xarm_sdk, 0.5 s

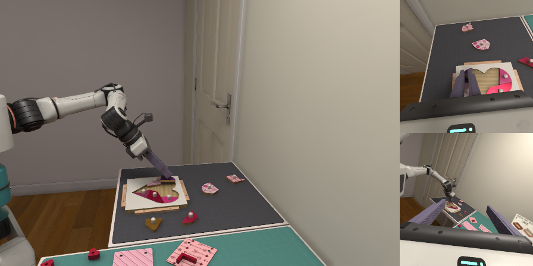R 403 -157 319, 30 95 -7, 92 -27 27, 128. L 482 447 46, 43 46 -78, 73 -68 0, 11. Base. Camera 974 -218 435, -46 84 -28, 87 49 3
right.set_servo_cartesian([403.0, -156.8, 319.3, 104.3, -73.6, 148.7])
right.set_gripper_position(850)
left.set_servo_cartesian([481.7, 447.1, 46.2, 179.7, -39.2, 47.4])
left.set_gripper_position(72)
base.move(0.0, 0.0, 0.0)

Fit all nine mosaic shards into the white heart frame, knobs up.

left.set_servo_cartesian([481.7, 447.3, 34.4, 179.9, -38.7, 47.3])
left.set_gripper_position(0)
